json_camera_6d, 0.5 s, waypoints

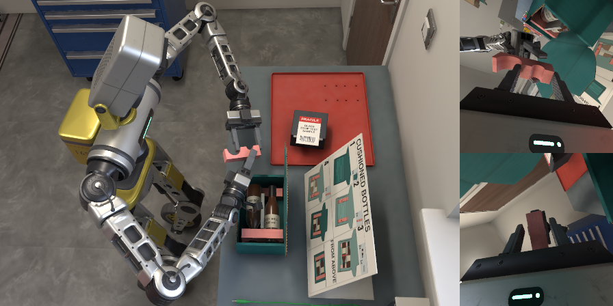R 65 13 1456, 37 -82 44, -22 39 90, 51. L 58 -18 1469, 17 92 -36, 96 -7 27, 62. Base. Camera 1438, -7 -52 -85
{"right": {"position": [0.065, 0.013, 1.456], "rotation": [0.903, 0.429, 0.032, -0.217, 0.389, 0.895], "gripper": 0.051}, "left": {"position": [0.058, -0.018, 1.469], "rotation": [-0.219, 0.395, 0.892, 0.961, -0.069, 0.267], "gripper": 0.062}, "base": [0.000, 0.000, 0.000]}

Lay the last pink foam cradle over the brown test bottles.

{"right": {"position": [0.066, 0.011, 1.457], "rotation": [0.902, 0.431, 0.032, -0.217, 0.389, 0.895], "gripper": 0.019}, "left": {"position": [0.058, -0.018, 1.469], "rotation": [-0.219, 0.395, 0.892, 0.961, -0.069, 0.267], "gripper": 0.061}, "base": [0.000, 0.000, 0.000]}
